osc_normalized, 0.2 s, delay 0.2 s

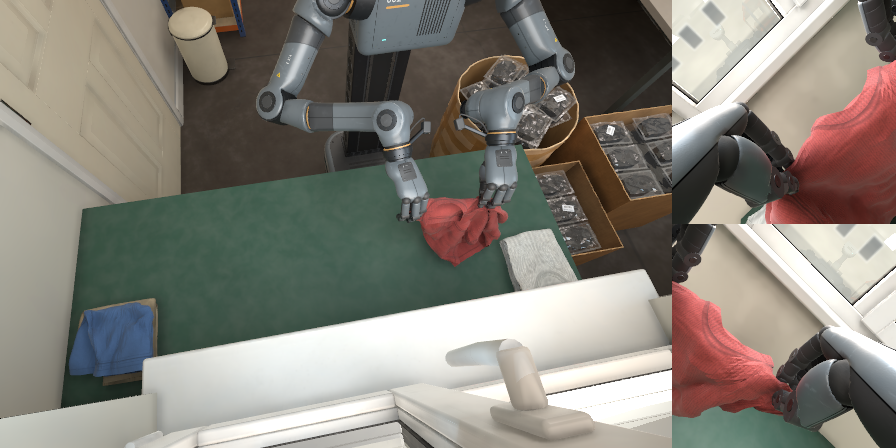R 603 -119 224, 30 -1 -95, 94 15 29, 0, tips 18 44 121, 25 61 125, 6 58 125, -13 52 121. L 611 66 226, 32 0 -95, -93 18 -31, 0, tips 16 -36 124, 24 -53 125, 6 -52 127, -13 -48 120. Base. Camera 901 -366 974, -37 8 -93, 19 98 1

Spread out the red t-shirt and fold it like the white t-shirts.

[-0.105, 0.000, -0.098, 0.008, 0.071, 0.003, 1.00, 0.000, 0.000, 0.000, 0.000, 0.000, 0.000, 0.000, 0.000, 0.000, 0.001, -0.008, 0.000, -0.102, 0.004, -0.102, 0.002, 0.071, 0.001, 1.00, 0.000, 0.000, 0.000, 0.000, 0.000, 0.000, 0.000, 0.000, 0.000, 0.000, 0.000, 0.000, 0.000, 0.000, 0.000]
